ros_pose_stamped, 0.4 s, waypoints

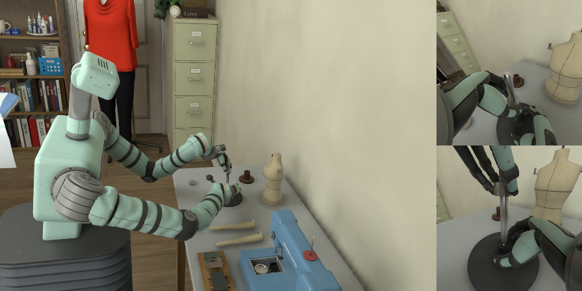R 586 186 28, -11 71 -70, 96 26 11, 48, tips 13 9 104, 18 69 105, 3 70 105. L 585 194 135, 51 -21 -83, -36 -93 2, 29, tips 12 -18 105, 18 -60 105, 4 -59 105. Base. Camera 231 -1056 860, 22 88 -43, 98 -21 6
right_pose: {position: {x: 0.5864, y: 0.1860, z: 0.0279}, orientation: {x: -0.542, y: -0.746, z: -0.274, w: 0.275}}
right_gripper: {position: 0.0476}
right_thumb: {thumb_x: 0.0135, thumb_y: 0.0088, thumb_z: 0.1044}
right_index: {index_x: 0.0177, index_y: 0.0685, index_z: 0.1050}
right_middle: {middle_x: 0.0035, middle_y: 0.0695, middle_z: 0.1054}
left_pose: {position: {x: 0.5853, y: 0.1936, z: 0.1353}, orientation: {x: 0.941, y: -0.171, z: 0.285, w: 0.062}}
left_gripper: {position: 0.0295}
left_thumb: {thumb_x: 0.0118, thumb_y: -0.0177, thumb_z: 0.1048}
left_index: {index_x: 0.0182, index_y: -0.0601, index_z: 0.1050}
left_middle: {middle_x: 0.0035, middle_y: -0.0594, middle_z: 0.1052}
base: {forward: 0.0000, left: 0.0000, turn_left: 0.000}

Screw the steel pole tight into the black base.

right_pose: {position: {x: 0.5857, y: 0.1862, z: 0.0219}, orientation: {x: -0.542, y: -0.746, z: -0.273, w: 0.274}}
right_gripper: {position: 0.0315}
right_thumb: {thumb_x: 0.0055, thumb_y: 0.0140, thumb_z: 0.1043}
right_index: {index_x: 0.0177, index_y: 0.0690, index_z: 0.1051}
right_middle: {middle_x: 0.0025, middle_y: 0.0596, middle_z: 0.1033}
left_pose: {position: {x: 0.5840, y: 0.1901, z: 0.1325}, orientation: {x: 0.955, y: -0.091, z: 0.281, w: 0.026}}
left_gripper: {position: 0.0277}
left_thumb: {thumb_x: 0.0122, thumb_y: -0.0194, thumb_z: 0.1047}
left_middle: {middle_x: 0.0035, middle_y: -0.0587, middle_z: 0.1053}
base: {forward: 0.0000, left: 0.0001, turn_left: 0.000}
